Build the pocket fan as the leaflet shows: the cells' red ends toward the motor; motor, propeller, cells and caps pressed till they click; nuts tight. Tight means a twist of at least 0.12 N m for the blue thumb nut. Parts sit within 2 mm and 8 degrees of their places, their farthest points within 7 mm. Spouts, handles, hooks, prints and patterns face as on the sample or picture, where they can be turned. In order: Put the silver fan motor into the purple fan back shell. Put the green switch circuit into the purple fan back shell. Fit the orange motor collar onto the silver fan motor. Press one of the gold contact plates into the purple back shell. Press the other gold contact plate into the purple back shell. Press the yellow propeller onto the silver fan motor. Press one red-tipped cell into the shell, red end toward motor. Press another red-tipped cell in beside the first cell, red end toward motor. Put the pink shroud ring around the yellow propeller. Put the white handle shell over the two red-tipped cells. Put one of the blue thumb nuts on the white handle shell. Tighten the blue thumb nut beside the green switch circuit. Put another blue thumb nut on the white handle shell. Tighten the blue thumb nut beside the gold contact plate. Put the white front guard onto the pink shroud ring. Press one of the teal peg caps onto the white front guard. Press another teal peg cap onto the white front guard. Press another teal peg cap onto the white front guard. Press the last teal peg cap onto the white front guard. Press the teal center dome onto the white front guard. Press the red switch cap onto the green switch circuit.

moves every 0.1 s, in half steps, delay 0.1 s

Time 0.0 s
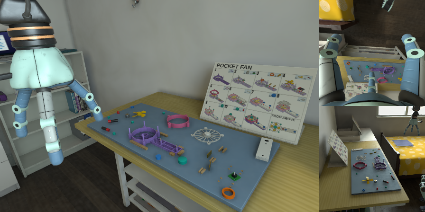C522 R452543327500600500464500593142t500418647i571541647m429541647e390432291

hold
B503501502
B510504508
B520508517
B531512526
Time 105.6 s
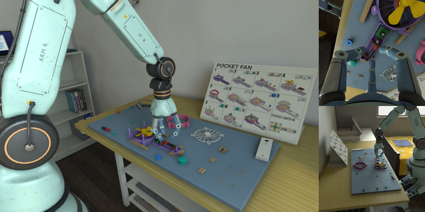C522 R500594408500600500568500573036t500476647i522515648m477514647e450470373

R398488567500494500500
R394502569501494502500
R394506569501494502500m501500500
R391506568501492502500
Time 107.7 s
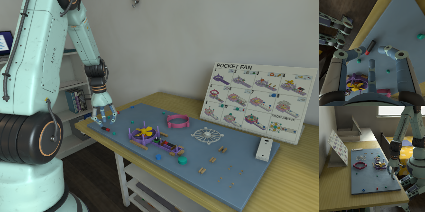C522 R432599452500600500559500581034t500475647i522513647m478513647e434474392

R502526499500502500500
R500518500
R500512500
R500510500
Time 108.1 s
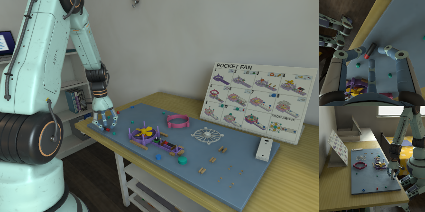C522 R432604452500600500560500580034t500475647i522513647m478513647e434476395

hold
hold
hold
Rt500505500i495497500m505497500
hold
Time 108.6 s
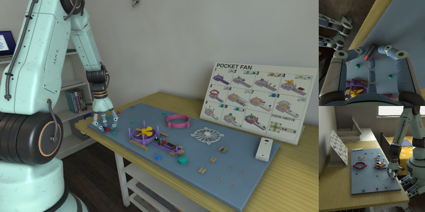C522 R432605452500600500560500580034t500475647i522513647m478513647e434476396

Rt500505500i495497500m505497500
Rt500505500i495497500m505497500
Rt500505500i495497500m505497500
Rt500505500i495497500m505497500
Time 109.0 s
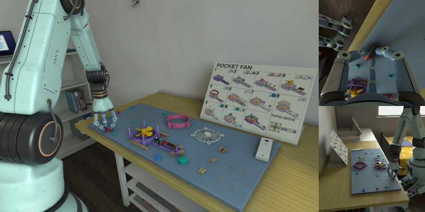C522 R432605452500600500560500580020t500482647i516509647m484509647e434476396

Rt500500499i494497499m506496499
Rt500499499i494496499m506496499
Rt500500499i494496499m506496499
Ri495496499m505496499
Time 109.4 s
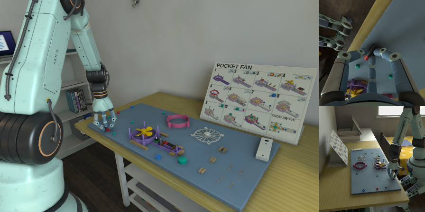C522 R432604452500600500560500580014t500481647i511507647m489507647e434476396

Ri495496499m505496499
Rt500501499i494496499m501499499
Rt500504498i496497497m504497497
Rt500508497i493495495m508494495
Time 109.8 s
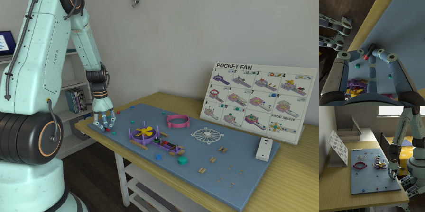C522 R432604452500600500560500580010t500480647i507505648m492506647e434476396

Rt500511496i490493492m512492493
hold
hold
hold
R502476499500506500500
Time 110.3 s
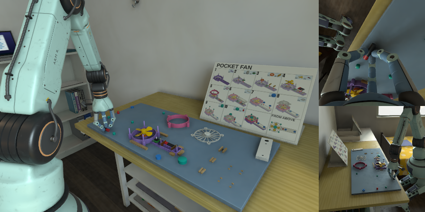C522 R432604452500600500560500580006t500481647i506504646m494504646e434476396

R507450496500518500500
R525430484500546500500
R547426469498572501500
R565446457498588501500
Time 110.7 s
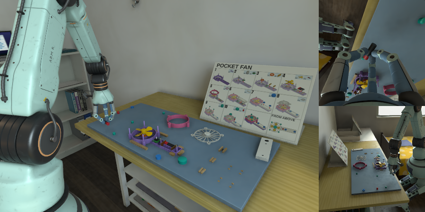C522 R436593449500600500577500563006t500482647i506504646m494504646e435472388

R573472450500594500500
R575492449499596498500
R569500452497594499500
R566504454497594499500
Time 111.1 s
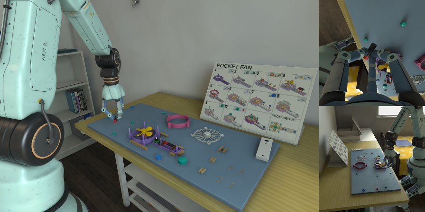C522 R449587440500600500600500507006t500482647i506504646m494504646e437467376

R566504454499596498500
R566502454499596498500
R564502455499594498500
R564502455499594498500
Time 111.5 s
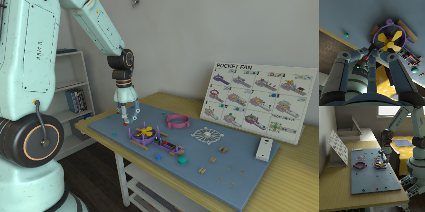C522 R465588428500600500573500432006t500482647i506504646m494504646e438466372

R562502456500594500500
R566502454500594500500
R569502452499594498500
R573504450497594499500
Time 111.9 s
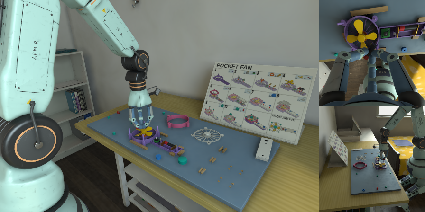C522 R479589418499600501510501401006t500482647i506504646m494504646e440466370

R578510447497594499500
R575524449499584498500
R566538454499572498500
R542540469499548498500
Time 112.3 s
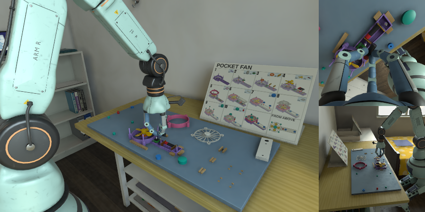C522 R495592406499600501446500416006t500482647i506504646m494504646e445467370

R520536487499526498500
R507526496499512498500
R502518499
R500508500
